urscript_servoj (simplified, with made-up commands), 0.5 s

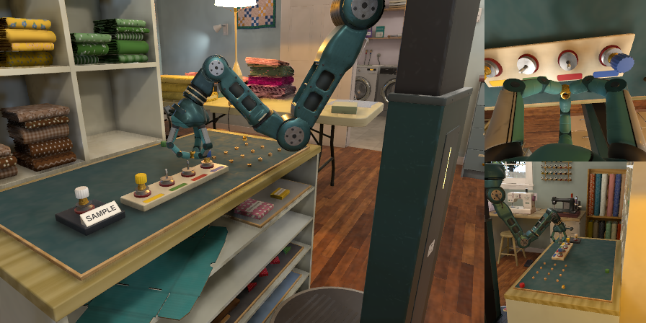R joints -45 20 118 12 -99 167, 358 312 866, 0 0 -100, -44 -90 0, 15, tips 0 -15 136, 14 8 136, -14 8 136. Torso joints 604. Base. Camera -338 844 1145, 66 -68 -32, -72 -69 -1
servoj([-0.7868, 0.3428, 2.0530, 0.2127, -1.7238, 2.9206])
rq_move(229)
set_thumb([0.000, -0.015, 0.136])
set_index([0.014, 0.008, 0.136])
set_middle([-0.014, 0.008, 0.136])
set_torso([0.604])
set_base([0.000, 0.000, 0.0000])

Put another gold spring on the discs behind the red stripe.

servoj([-0.7304, 0.3599, 1.9573, 0.2139, -1.6463, 2.8956])
rq_move(254)
set_thumb([0.000, -0.005, 0.129])
set_index([-0.001, -0.001, 0.125])
set_middle([0.000, 0.000, 0.125])
set_base([0.000, 0.000, -0.0005])
